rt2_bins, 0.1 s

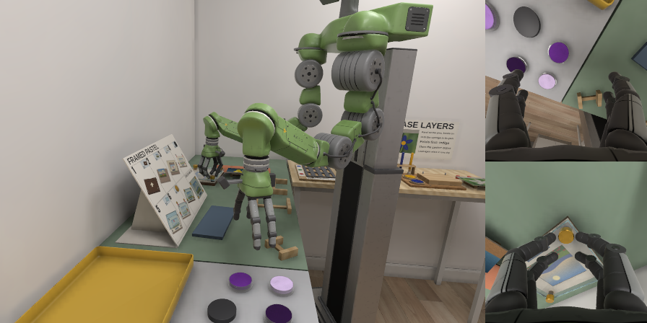R 479 -330 50, 4 -7 -100, 81 59 -1, 29, tips 18 -23 147, 18 22 147, -18 22 146, -18 -22 146. L 411 393 139, 0 0 -100, 17 -98 0, 126, tips 18 74 147, 18 -74 147, -18 -74 147, -18 74 147. Base. Camera 549 1036 478, -16 -95 -26, -99 15 4

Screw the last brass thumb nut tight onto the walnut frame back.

0 130 131 128 130 127 171 196 128 128 128 128 128 128 128 128 128 128 128 128 128 128 128 128 128 128 0 128 128 128 128 128 128 128 128 128 128 128 128 128 128 128
